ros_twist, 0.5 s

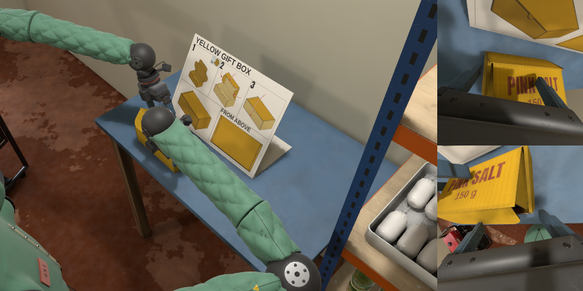R 578 170 95, 13 37 -92, 23 -91 -33, 110. L 656 311 83, 6 -34 -94, 17 -92 35, 110. Base. Camera 273 -627 1042, 36 56 -75, 84 -55 -1

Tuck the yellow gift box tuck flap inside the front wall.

right_twist: {linear: {x: 0.032, y: 0.006, z: -0.027}, angular: {x: 0.00, y: 0.00, z: 0.00}}
right_gripper: {position: 0.110}
left_twist: {linear: {x: -0.002, y: -0.001, z: -0.005}, angular: {x: 0.00, y: 0.00, z: 0.00}}
left_gripper: {position: 0.110}
cmd_vel: {linear: {x: 0.000, y: 0.000}, angular: {z: 0.000}}
